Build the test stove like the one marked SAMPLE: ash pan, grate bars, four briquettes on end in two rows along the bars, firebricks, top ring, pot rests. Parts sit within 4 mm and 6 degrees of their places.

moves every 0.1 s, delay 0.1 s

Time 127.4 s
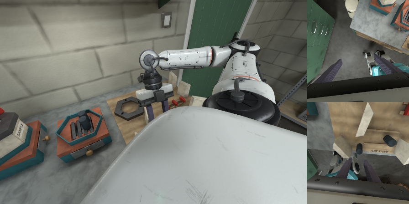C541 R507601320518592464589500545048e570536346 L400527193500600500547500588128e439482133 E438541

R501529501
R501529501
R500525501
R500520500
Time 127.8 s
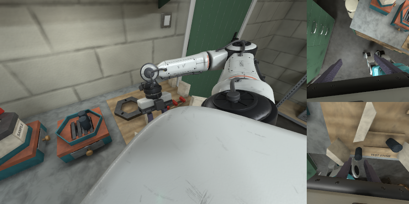C541 R507612321518591464589500545048e569537347 L400527193500600500547500588128e439482132 E438541

R500516500
R500510500500500500500
R500505500
hold
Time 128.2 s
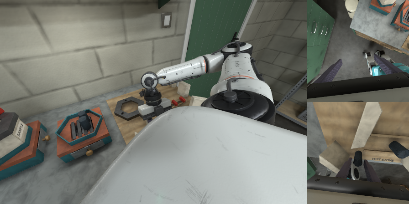C541 R507619321518591463589500545048e567538347 L400527193500600500547500588128e439482132 E438541

hold
R500500500500500500479
hold
hold
hold
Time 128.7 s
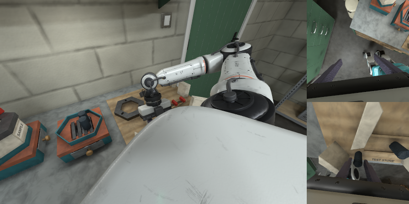C541 R507620321518591463589500545045e567538348 L400527193500600500547500588128e439482132 E438541

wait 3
R500500500500500500494
hold
hold
R500495500
R500488500
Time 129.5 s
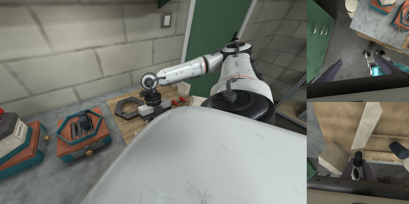C541 R507620321518591463589500545032e567538348 L400527193500600500547500588128e439482132 E438541

R500480500
R500474500
R500470501
R497470501
